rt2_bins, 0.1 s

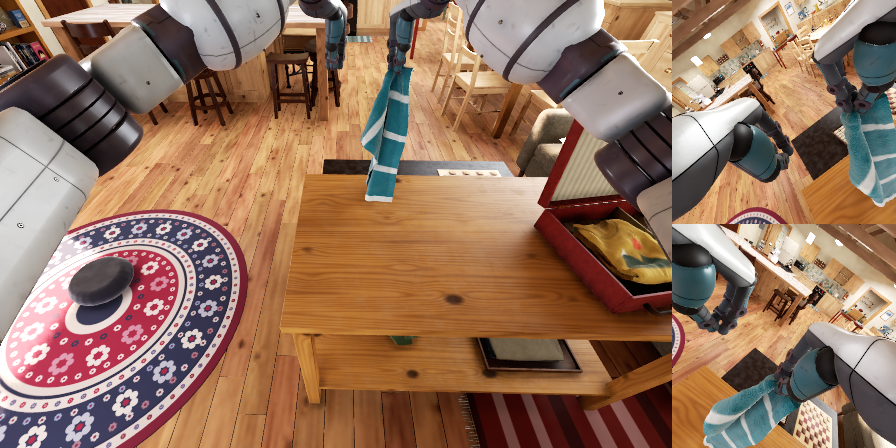R 989 -154 1224, 14 4 -99, 98 16 14, 0, tips 22 48 154, 31 64 155, 7 61 154. L 992 2 1225, 14 -4 -99, -97 18 -15, 0, tips 20 -55 149, 32 -68 155, 5 -65 154. Base. Head 0 45. Camera 196 0 1448, 71 0 -71, 0 -100 0

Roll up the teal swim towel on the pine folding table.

0 128 128 128 128 128 128 254 128 128 128 128 128 128 128 128 128 128 128 128 128 128 128 255 128 128 128 128 128 128 128 128 128 128 128 128 128 128
